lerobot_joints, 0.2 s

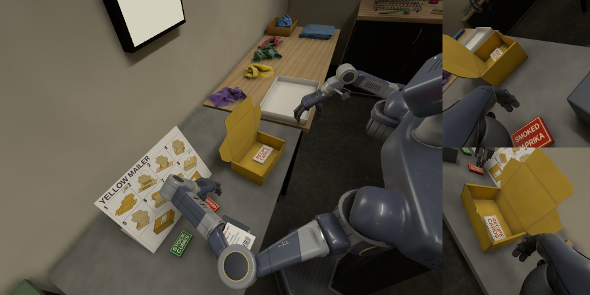R joints 98 83 -70 120 103 -74 -13, 361 -300 185, 0 0 -100, 82 57 1, 67, tips 16 6 124, 24 87 125, 7 87 125, -10 40 66, -22 39 59. L joints 44 79 -81 55 113 -91 -90, 538 251 72, 0 0 -100, 17 99 0, 76, tips 14 -1 125, 23 -92 126, 6 -92 125, -10 -40 67, -22 -40 59. Torso joints 510. Base. Camera 198 536 834, 45 -52 -72, -81 -58 -8
{"right_j1.pos": 98.0, "right_j2.pos": 83.3, "right_j3.pos": -70.0, "right_j4.pos": 120.3, "right_j5.pos": 102.6, "right_j6.pos": -74.1, "right_j7.pos": -12.7, "right_grip.pos": 69, "right_thumb_x.pos": 15.5, "right_thumb_y.pos": 5.6, "right_thumb_z.pos": 124.4, "right_index_x.pos": 23.7, "right_index_y.pos": 87.3, "right_index_z.pos": 125.4, "right_middle_x.pos": 6.5, "right_middle_y.pos": 87.3, "right_middle_z.pos": 125.4, "right_ring_x.pos": -10.2, "right_ring_y.pos": 40.3, "right_ring_z.pos": 66.0, "right_little_x.pos": -21.8, "right_little_y.pos": 39.4, "right_little_z.pos": 59.2, "left_j1.pos": 44.3, "left_j2.pos": 79.0, "left_j3.pos": -80.7, "left_j4.pos": 54.7, "left_j5.pos": 112.7, "left_j6.pos": -90.8, "left_j7.pos": -89.7, "left_grip.pos": 79, "left_thumb_x.pos": 14.4, "left_thumb_y.pos": -1.4, "left_thumb_z.pos": 124.9, "left_index_x.pos": 23.4, "left_index_y.pos": -92.1, "left_index_z.pos": 125.8, "left_middle_x.pos": 6.4, "left_middle_y.pos": -92.3, "left_middle_z.pos": 125.5, "left_ring_x.pos": -10.2, "left_ring_y.pos": -39.9, "left_ring_z.pos": 66.5, "left_little_x.pos": -21.8, "left_little_y.pos": -39.6, "left_little_z.pos": 59.1, "t1.pos": 509.8, "forward.pos": 0.0, "left.pos": 0.0, "turn_left.pos": 0.0}

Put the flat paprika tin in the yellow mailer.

{"right_j1.pos": 98.0, "right_j2.pos": 83.3, "right_j3.pos": -70.0, "right_j4.pos": 120.3, "right_j5.pos": 102.5, "right_j6.pos": -74.1, "right_j7.pos": -12.7, "right_grip.pos": 70, "right_thumb_x.pos": 15.6, "right_thumb_y.pos": 5.1, "right_thumb_z.pos": 124.4, "right_index_x.pos": 23.7, "right_index_y.pos": 87.3, "right_index_z.pos": 125.4, "right_middle_x.pos": 6.5, "right_middle_y.pos": 87.2, "right_middle_z.pos": 125.4, "right_ring_x.pos": -10.2, "right_ring_y.pos": 40.3, "right_ring_z.pos": 66.0, "right_little_x.pos": -21.7, "right_little_y.pos": 39.6, "right_little_z.pos": 59.2, "left_j1.pos": 44.1, "left_j2.pos": 76.6, "left_j3.pos": -81.2, "left_j4.pos": 53.5, "left_j5.pos": 111.0, "left_j6.pos": -89.4, "left_j7.pos": -91.3, "left_grip.pos": 79, "left_thumb_x.pos": 14.5, "left_thumb_y.pos": -1.5, "left_thumb_z.pos": 124.9, "left_index_x.pos": 23.4, "left_index_y.pos": -92.3, "left_index_z.pos": 125.8, "left_middle_x.pos": 6.3, "left_middle_y.pos": -92.5, "left_middle_z.pos": 125.5, "left_ring_x.pos": -10.3, "left_ring_y.pos": -39.8, "left_ring_z.pos": 66.4, "left_little_x.pos": -21.6, "left_little_y.pos": -39.5, "left_little_z.pos": 59.2, "t1.pos": 509.8, "forward.pos": -0.1, "left.pos": 0.0, "turn_left.pos": 0.0}
